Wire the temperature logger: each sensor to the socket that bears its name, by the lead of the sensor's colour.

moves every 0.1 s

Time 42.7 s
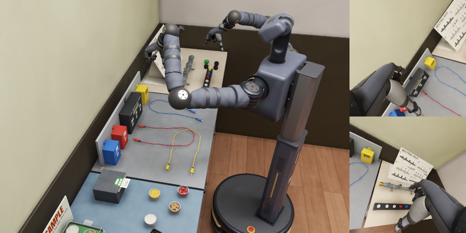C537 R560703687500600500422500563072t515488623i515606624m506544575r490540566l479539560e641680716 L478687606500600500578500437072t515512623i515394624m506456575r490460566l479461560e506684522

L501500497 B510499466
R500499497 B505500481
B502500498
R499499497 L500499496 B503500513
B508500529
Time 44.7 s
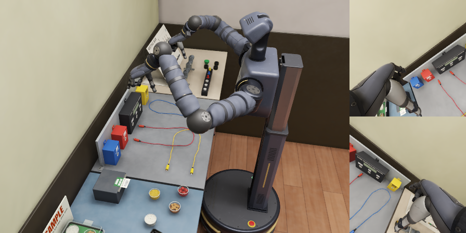C537 R502703655500600500402500522072t515488623i515606624m506544575r490540566l479539560e562680717 L465686546500600500598500478072t515512623i515394624m506456575r490460566l479461560e523685484

hold
Rt500501500i500499500 Lt500499500i500501500
R501502498499498500500t500509502i500492502 Lt500491502i500509502
R503506497497495501500t500513501i500488501 Lt500488501i500512501
R505511494495490501500t500514499i500485496 Lt500487499i500515496
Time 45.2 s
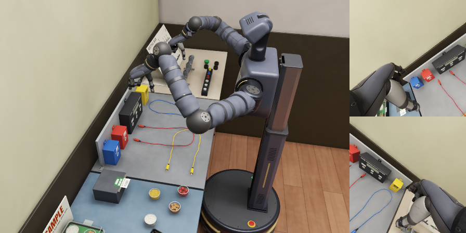C537 R502705654499600497401500517056t515499625i515594625m506544575r490540566l479539560e563682718 L464687545500600500598500478056t515502625i515406625m506456575r490460566l479461560e523685484

R506516491493487501500t500511495i500488493 Lt500489495i500512492
R507521488492485500500t500511488i501487483 Lt500489488i501513483
R508524486492484500500t501511484i501489486 Lt501488485i501511487
R510525485491484499500t501510487i501490491 Lt501490487i501510492
R510526484491484499500t501512493i501490498 Lt501487493i501510498
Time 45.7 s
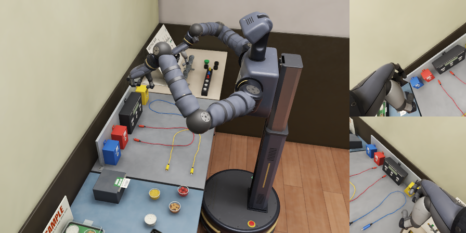C537 R506717646503598482401500488027t517517607i517574607m506544575r490540566l479539560e569692724 L464687545500600500598500478027t517483608i517427608m506456575r490460566l479461560e523685484

R510527484491484499500t500510498i500495500 Lt500491498i500505500
R510527483491484498500t500504499i500496500 Lt500496499i500504500
R509526484492484497500i500498500 Li500502500
R509524485492484497500t500499500
R508522487492485497500t500502500e504513501 Lt500497500
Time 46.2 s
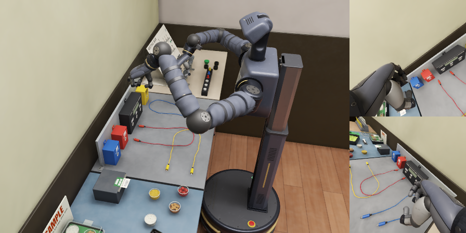C537 R512730637514594470409500458018t517524606i517568608m506544575r490540566l479539560e573703725 L464687545500600500598500478017t517477606i517432608m506456575r490460566l479461560e523685484

R506518489493486497500t500501500i500497499m500500499 Lt500499500i500503499m500500499
R504513492495490497500t501508498i502491497m500500497r500500497l500500498 Lt501493498i502508497m500500497r500500497l500500498
R503508495496493498500t500502500i500498500m500499500r500500499l501500500 Lt500499500i500502500m500500499r500500499l501500500
Rt500500501i499503501m500500501r500500501 Lt500500501i499497501m500500501r500500501
Rl500500501 Lt500502501l500500501
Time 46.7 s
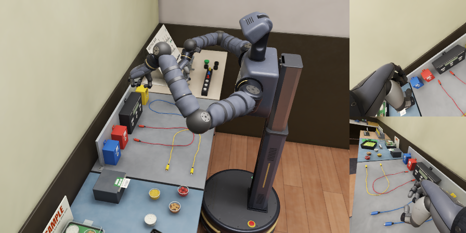C537 R514735634522591466416500446013t517527606i517566607m506543574r490540566l479539560e573707725 L464687545500600500598500478013t517473606i517434607m506456574r490460566l479461560e523685484

hold
Li500499500
hold
L499500500500500501500
L497499502500500502500
L495497503499500504500
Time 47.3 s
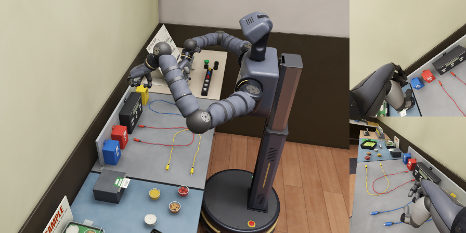C537 R514735634522591466416500446014t517526607i517568607m506544574r490540566l479539560e573707725 L463686546498600500598502478014t517474606i517432608m506456574r490460566l479461560e523685484

L491496505498501507500
L488494507498501510500
L486493509498501512500
L484490511497502515500e499496502
L483488512496503518500e500496501
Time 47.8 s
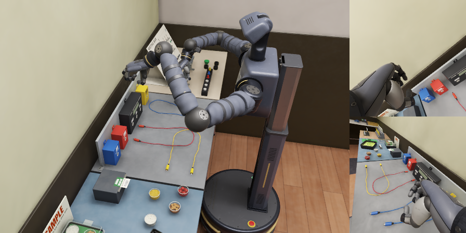C537 R514735634522591466416500446014t517526607i517568607m506544574r490540566l479539560e573707725 L455682550476597495594522475014t517474606i517432608m506456574r490460566l479461560e522684486

L482484514495504520500e499497502
L482483516495505521500e497498504
R500500500 L482481518494507523500e497501503
L483480519493508525500e498501502
L485480520492509526500e499502501
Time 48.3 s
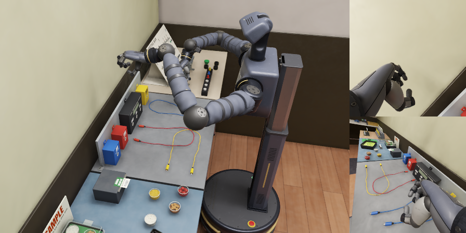C537 R514735634522591466416500446014t517526607i517568607m506544574r490540566l479539560e573707725 L444671560437577491573555460014t517474606i517432608m506456574r490460566l479461560e521683488

L487481521490510527500e500503499
L490485522489511527500e500506498
L494489522487513527500e502509495
L498496522484514527500e503511494
L502504522482515526500e504513493
